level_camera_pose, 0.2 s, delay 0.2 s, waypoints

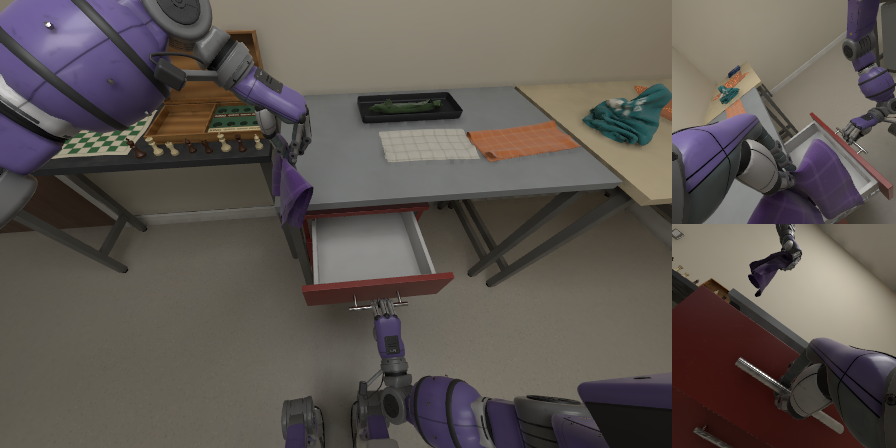R 112 660 179, -7 53 84, -5 -85 53, 0, tips 15 43 123, 21 52 125, 3 49 124, -12 54 120. L -85 268 346, 0 100 0, -100 0 -2, 0, tips 15 -38 125, 23 -51 126, 5 -51 126, -13 -47 122. Base. Head -5 55. Camera 1260, 0 82 57, 100 0 0
R528665295493553584495415553000t500500500i500500500m500500500r500500500 L479567337500600500400500498000t500500500i500500500m500500500r500500500 B500500500 E500500

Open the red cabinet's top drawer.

R528665289493553584495415553000t504523488i499486494m501495497r500497499 L479567336t504467484i495520489m500511494
